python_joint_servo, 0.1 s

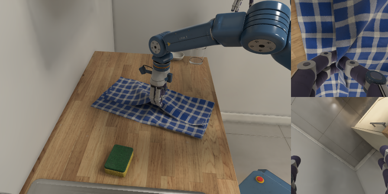R joints 111 4 3 3 -109 -91, 690 -255 227, -4 7 -100, 5 100 7, 126, tips 0 -75 146, 12 74 147, -12 74 147. L joints 149 47 84 -44 -62 105, 523 506 60, 0 0 -100, 34 -94 0, 0, tips 0 8 147, 12 -4 148, -12 -5 147. Torso joints 705. Camera -14 1048 646, 60 -53 -60, -65 -76 2
right.servo_j([1.944, 0.073, 0.056, 0.046, -1.908, -1.580])
right.gripper.move(0.126)
right.move_thumb(0.000, -0.075, 0.146)
right.move_index(0.012, 0.074, 0.147)
right.move_middle(-0.012, 0.074, 0.147)
left.servo_j([2.595, 0.816, 1.467, -0.776, -1.077, 1.836])
left.gripper.move(0.000)
left.move_thumb(0.000, 0.008, 0.147)
left.move_index(0.012, -0.004, 0.148)
left.move_middle(-0.012, -0.005, 0.147)
torso.move(0.705)

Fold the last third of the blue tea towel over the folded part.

right.servo_j([1.949, 0.071, 0.063, 0.045, -1.906, -1.578])
left.servo_j([2.602, 0.874, 1.429, -0.761, -1.112, 1.770])
left.move_thumb(0.000, -0.003, 0.142)
left.move_index(0.012, 0.005, 0.144)
left.move_middle(-0.012, 0.003, 0.144)
